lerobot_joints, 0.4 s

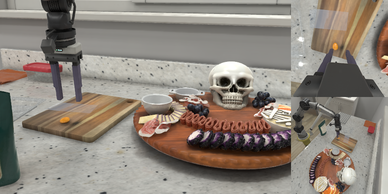R joints -48 24 12 75 -1 63 8, 344 377 1003, 7 6 -100, 64 -77 0, 42. Camera 49 -305 1243, 60 74 -32, 78 -63 0
{"j1.pos": -47.9, "j2.pos": 24.0, "j3.pos": 12.2, "j4.pos": 75.5, "j5.pos": -0.6, "j6.pos": 63.0, "j7.pos": 8.1, "grip.pos": 53}

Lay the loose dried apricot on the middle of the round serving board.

{"j1.pos": -49.9, "j2.pos": 25.8, "j3.pos": 15.2, "j4.pos": 77.3, "j5.pos": -0.7, "j6.pos": 56.7, "j7.pos": 11.2, "grip.pos": 53}
